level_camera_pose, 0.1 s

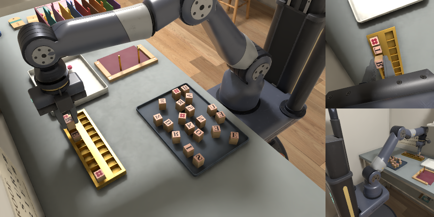R -233 528 443, 0 100 -1, 82 0 57, 19. Base. Camera 1390, 0 74 68, 100 0 0
R442632361500600499582500557019 B500500500

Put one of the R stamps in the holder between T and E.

R442634361500600499582500557015
